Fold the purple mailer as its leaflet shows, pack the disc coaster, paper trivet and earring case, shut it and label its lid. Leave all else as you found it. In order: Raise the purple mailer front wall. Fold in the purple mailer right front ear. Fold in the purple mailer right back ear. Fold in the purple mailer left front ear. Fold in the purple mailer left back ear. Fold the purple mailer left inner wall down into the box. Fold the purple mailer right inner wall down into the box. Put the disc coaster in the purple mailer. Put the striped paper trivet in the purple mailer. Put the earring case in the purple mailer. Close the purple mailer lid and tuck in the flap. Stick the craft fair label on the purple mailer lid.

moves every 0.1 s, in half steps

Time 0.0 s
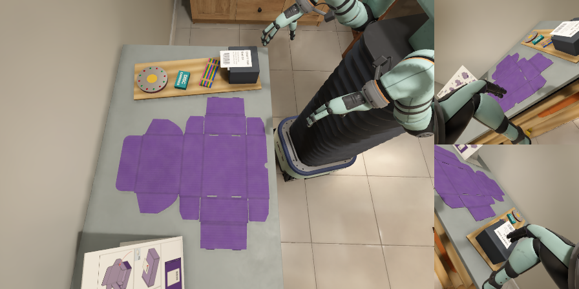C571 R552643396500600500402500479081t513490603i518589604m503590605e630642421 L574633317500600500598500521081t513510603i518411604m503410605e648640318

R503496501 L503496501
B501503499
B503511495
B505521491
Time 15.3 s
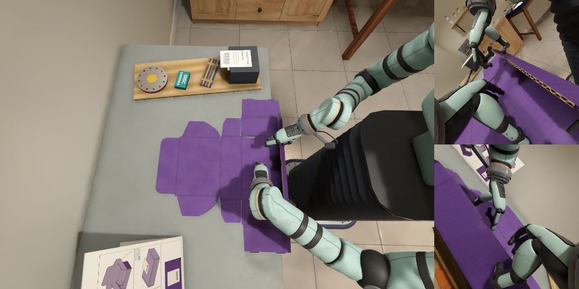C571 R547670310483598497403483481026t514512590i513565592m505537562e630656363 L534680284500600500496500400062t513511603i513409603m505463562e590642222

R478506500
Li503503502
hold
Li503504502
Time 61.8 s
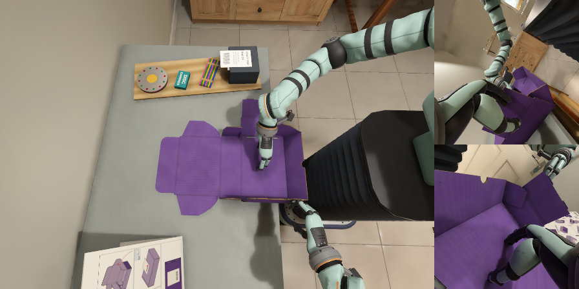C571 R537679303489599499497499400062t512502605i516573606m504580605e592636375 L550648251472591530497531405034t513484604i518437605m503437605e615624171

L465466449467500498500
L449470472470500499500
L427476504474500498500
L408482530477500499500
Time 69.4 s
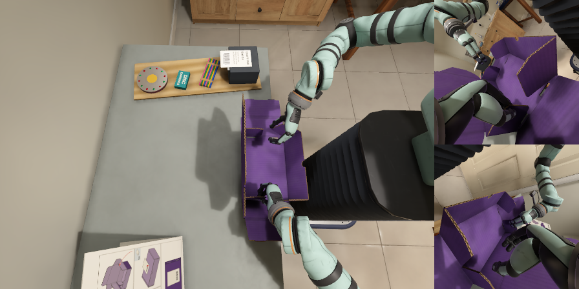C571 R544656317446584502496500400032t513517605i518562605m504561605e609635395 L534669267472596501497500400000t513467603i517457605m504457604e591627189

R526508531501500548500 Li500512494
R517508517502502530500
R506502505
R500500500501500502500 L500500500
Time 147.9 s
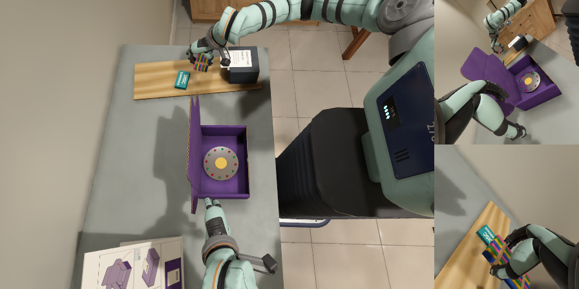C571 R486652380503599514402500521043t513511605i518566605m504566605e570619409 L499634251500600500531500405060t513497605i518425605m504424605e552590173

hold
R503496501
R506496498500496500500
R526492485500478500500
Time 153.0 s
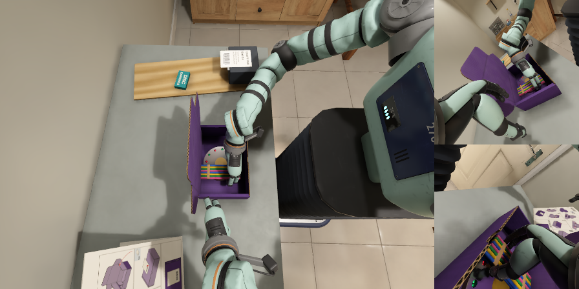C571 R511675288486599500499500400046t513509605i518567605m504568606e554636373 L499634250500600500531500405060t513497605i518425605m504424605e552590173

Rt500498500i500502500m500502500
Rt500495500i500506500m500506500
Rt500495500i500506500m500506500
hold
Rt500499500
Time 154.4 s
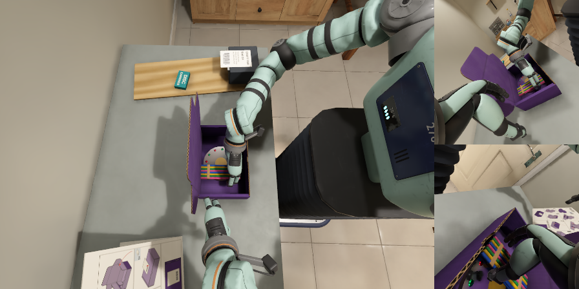C571 R511672288486599500499500400058t513504605i518574606m504575606e553635373 L499634250500600500531500405060t513497605i518425605m504424605e552590173

R503428501
R501410502
R502404503
R501408509500502500500t500496500i500504500m500504500e468458510
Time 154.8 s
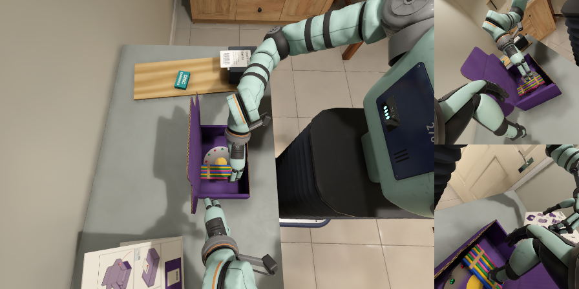C571 R511653289486599500498500400058t513504605i518575606m504575606e546626376 L499634250500600500531500405060t513497605i518425605m504424605e552590173

R496440544499516498500e496474537
R492476583497530495500e527490567
R490492602497536492500e542494578
R490496605498536494500e547492575
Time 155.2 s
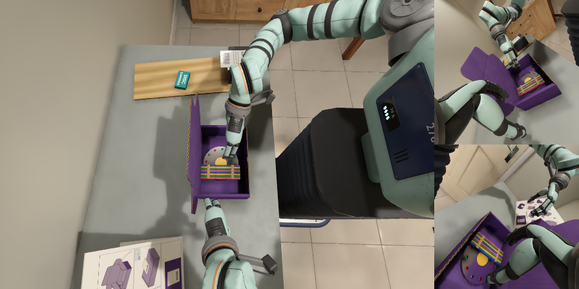C571 R509647304489599501480499402066t513500605i518578606m504578606e550623388 L499634250500600500531500405060t513497605i518425605m504424605e552590173

R489496603498536494500e550488572
R489496603498536494500e551484567
R488494601498536494500e553482563
R488494601498536494500
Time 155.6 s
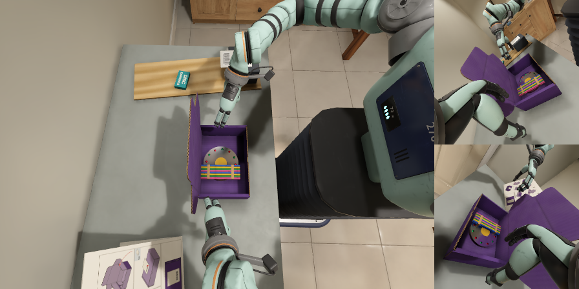C571 R506646329494600501450498413066t513500605i518578606m504578606e562619404 L499634250500600500531500405060t513497605i518425605m504424605e552590173

R489496603499536496500
R488496601499536496500
R480494594498536494500
R473496587498538494500e528484522
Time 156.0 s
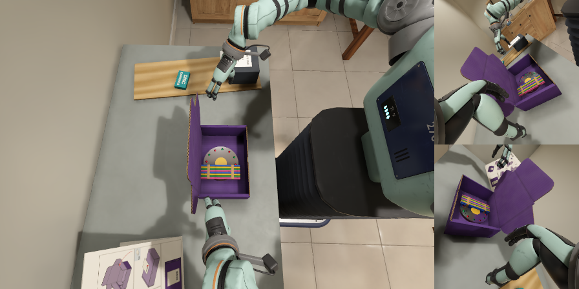C571 R502646351499600500428499431066t513500605i518578606m504578606e573613414 L499634251500600500531500405060t513497605i518425605m504424605e552590173

R462498578501544497500
R451498570502548499500
R439498559500550500500
R429500552501554502500
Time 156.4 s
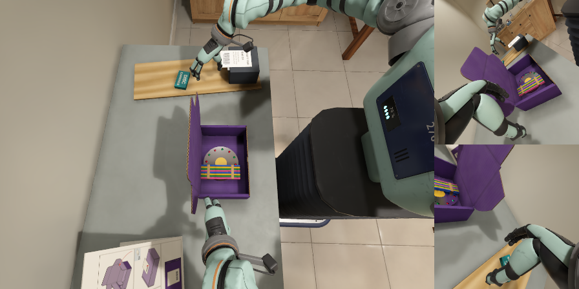C571 R490646367501600499407500462066t513500605i518578606m504578606e574611416 L499634251500600500531500405060t513497605i518425605m504424605e552590173

R425502547501554502500
R422500545501554502500
R419500544501556502500
R424504541503552501500
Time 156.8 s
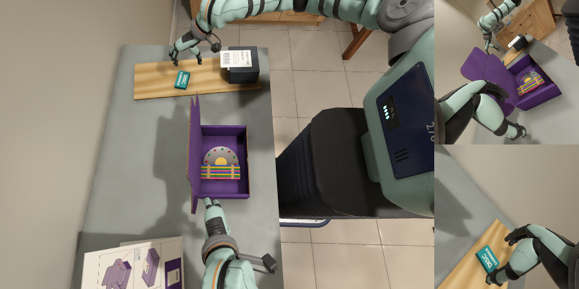C571 R472647377501600499400501503066t513500605i518578606m504578606e564612410 L499634251500600500531500405060t513497605i518425605m504424605e552590173

R441524531504540502500
R459540519502528503500
R480528509502516503500
R496508501
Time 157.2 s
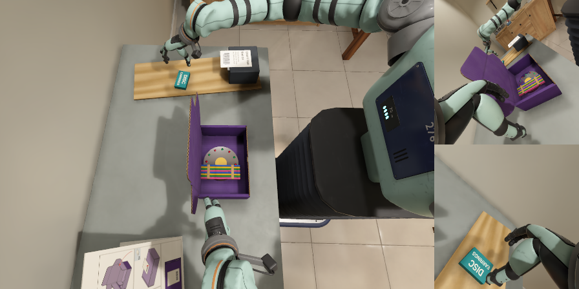C571 R465654382500600500402500521066t513500605i518578606m504578606e557615403 L499634251500600500531500405060t513497605i518425605m504424605e552590173

hold
hold
hold
hold
R501498497
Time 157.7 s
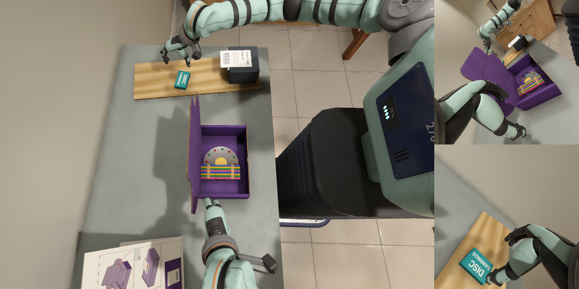C571 R465654382500600500402500521066t513500605i518578606m504578606e557615403 L499634250500600500531500405060t513497605i518425605m504424605e552590173

hold
R503496498
hold
hold
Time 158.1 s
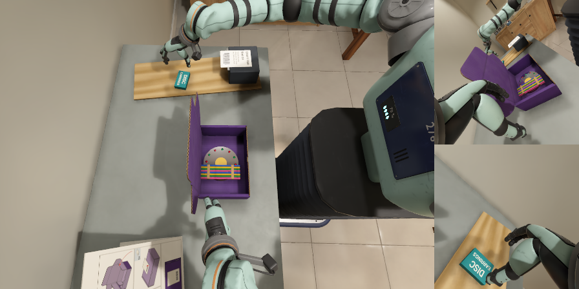C571 R465654381500600500402500521066t513500605i518578606m504578606e557615403 L499634251500600500531500405060t513497605i518425605m504424605e552590173

hold
R502518499
R503540498
R506548498500498500500
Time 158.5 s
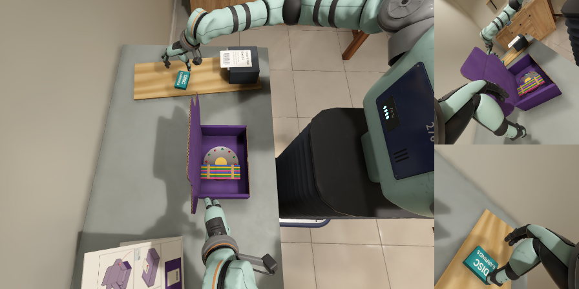C571 R465658381500600500402500521066t513500605i518578606m504578606e558617402 L499634250500600500531500405060t513497605i518425605m504424605e552590173

R504546499
R502544499
R503544501
R503540501
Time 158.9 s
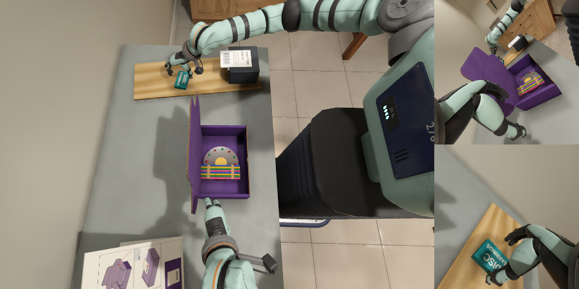C571 R465671381500600500402500520066t513500605i518578606m504578606e559621400 L499634251500600500531500405060t513497605i518425605m504424605e552590173

R502536499
R502528499
R503520501
R503510501
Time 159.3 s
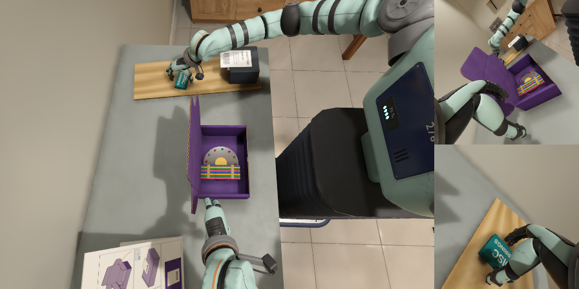C571 R465676381500600500402500520066t513500605i518578606m504578606e559624397 L499634250500600500531500405060t513497605i518425605m504424605e552590173

hold
hold
Rt500501500i500498500m500498500
Rt500507500i500492500m500492500
Rt500510500i500489500m500488500
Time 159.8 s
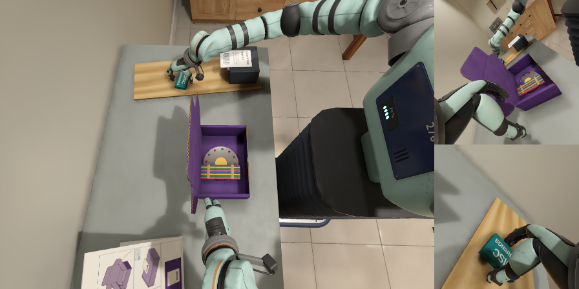C571 R465677381500600500402500520058t513503605i518573606m504574606e559624397 L499634250500600500531500405060t513497605i518425605m504424605e552590173

Rt500510500i500489500m500488500
Rt500509500i500489500m500489500
Rt500509500i500495500m500494500
Rt500499500i500499500m500499500
Rt500507499i499496499m500498499
Rt501515498i499490498m500495498
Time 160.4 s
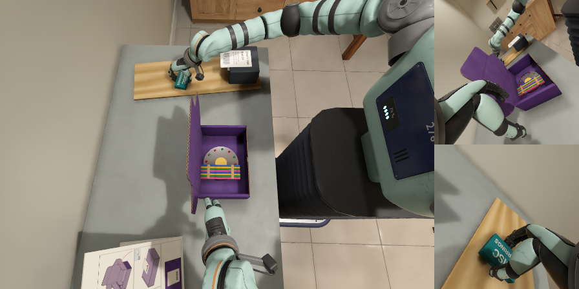C571 R465677381500600500402500520042t513509605i518564606m504564606e559624397 L499634250500600500531500405060t513497605i518425605m504424605e552590173

Rt501521496i499487497m500493498
hold
Rt501522496i500485497m500491498
Rt501521496
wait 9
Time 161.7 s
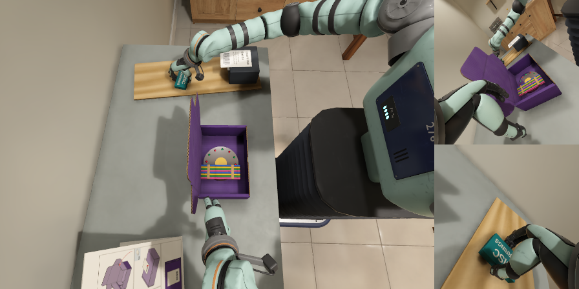C571 R465677381500600500402500520039t513511605i518563605m504563605e559624397 L499634251500600500531500405060t513497605i518425605m504424605e552590173

R503494501
R503480501
R502462499
R502438499
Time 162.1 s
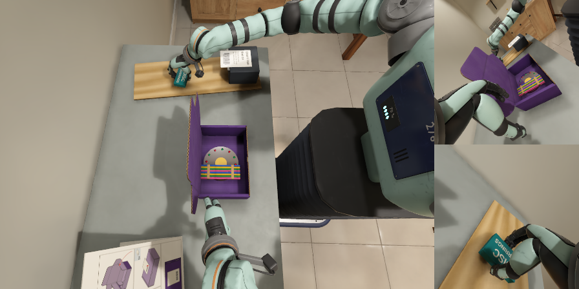C571 R465671381500600500402500520039t513511605i518563605m504563605e559623398 L499634251500600500531500405060t513497605i518425605m504424605e552590173

R502418499
R503410501
R503414501
R502446499
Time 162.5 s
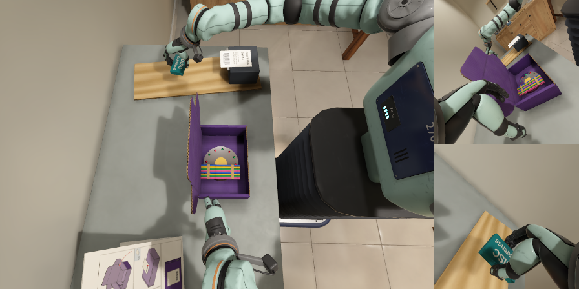C571 R465655381500600500402500520039t513511605i518563605m504563605e558617402 L499634251500600500531500405060t513497605i518425605m504424605e552590173

hold
hold
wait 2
R503496501
R504496502
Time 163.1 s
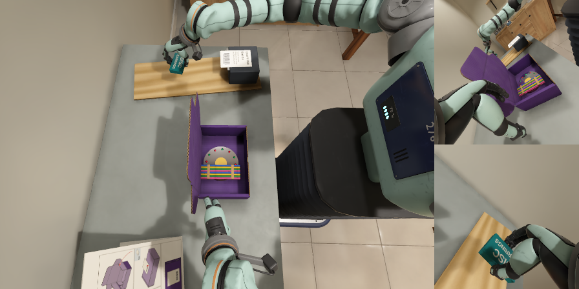C571 R465653381500600500402500520039t513511605i518563605m504563605e557616403 L499634251500600500531500405060t513497605i518425605m504424605e552590173

R504496502
hold
hold
R509468496500496500500
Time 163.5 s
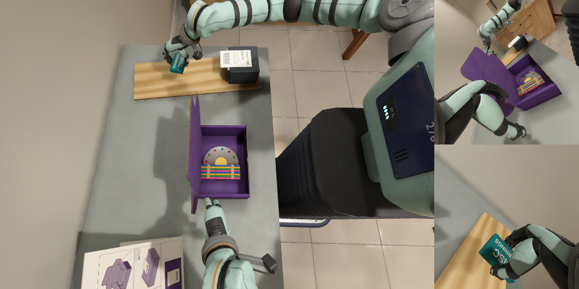C571 R465652381500600500402500520039t513511605i518563605m504563605e558616403 L499634251500600500531500405060t513497605i518425605m504424605e552590173

R521446492500488500500
R546460482500472500500
R567482473500458500500
R576492469499452498500
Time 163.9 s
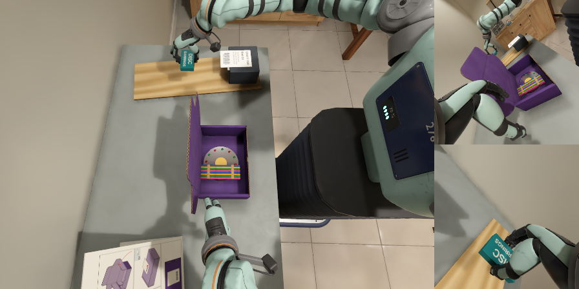C571 R476645376499600501400499496039t513511605i518563605m504563605e564613409 L499634250500600500531500405060t513497605i518425605m504424605e552590173

R578496468499450498500
R576496469499450498500
R574496466499450498500
R569496459499450498500
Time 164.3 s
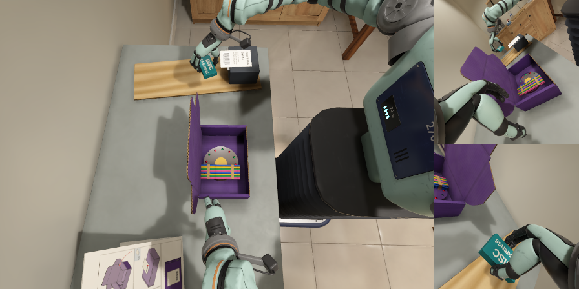C571 R492645369499600501409499459039t513511605i518563605m504563605e575611416 L499634251500600500531500405060t513497605i518425605m504424605e552590173

R562498452499450498500
R550498443499452498500
R539498434499452498500
R530500423499454498500e470520477
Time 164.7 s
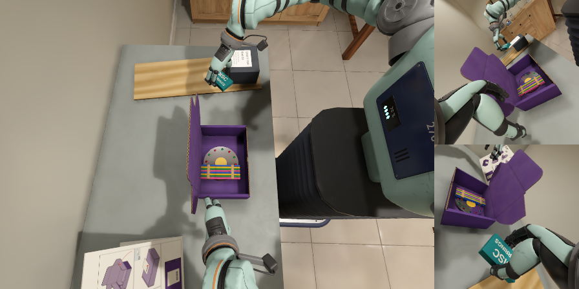C571 R501645358499600501426500433039t513511605i518563605m504563605e576610417 L499634251500600500531500405060t513497605i518425605m504424605e552590173

R520500413499454498500e454526466
R510500405499454498500e440524456
R502500401499456498500e433522446
R500500398499456498500e431520439
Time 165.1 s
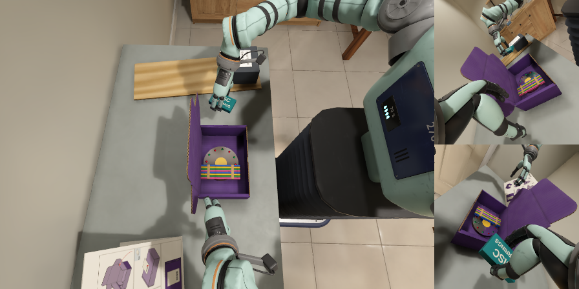C571 R503646334500600500457501410039t513511605i518563605m504563605e564616408 L499634251500600500531500405060t513497605i518425605m504424605e552590173

R500500398500456500500
R500502398498456501500
R500502402498458501500
R502506418498464501500
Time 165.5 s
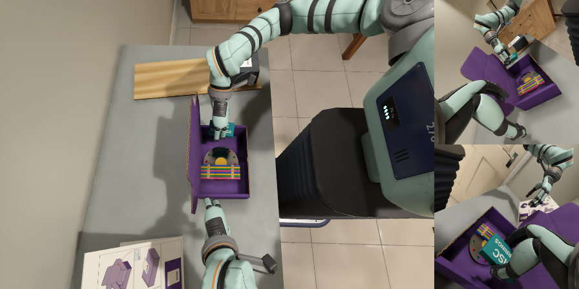C571 R503647312500600500489500401039t513511605i518563605m504563605e549618392 L499634250500600500531500405060t513497605i518425605m504424605e552590173

R503516437498474501500
R503528466498486501500
R502538492
R501544502500500500500e515530487
